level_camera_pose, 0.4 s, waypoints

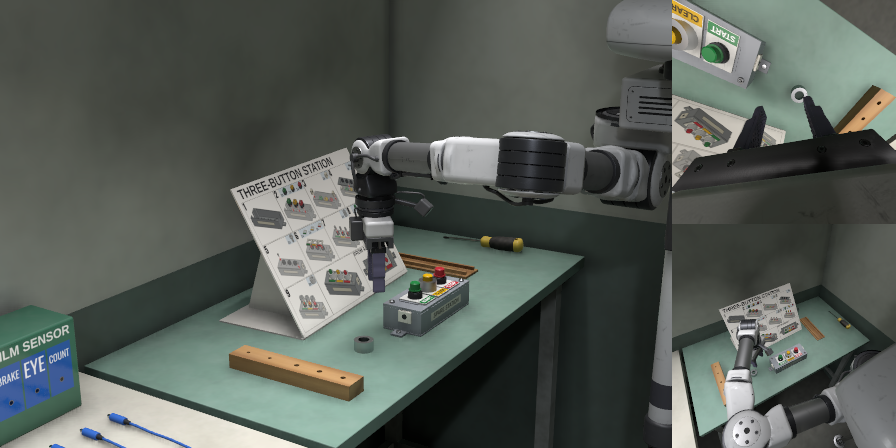R 63 555 1565, 1 100 0, 9 0 -100, 53. Camera 675, 0 28 96, 100 1 0
R516639641501600500509500400053

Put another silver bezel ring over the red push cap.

R510655634500600500543500410053
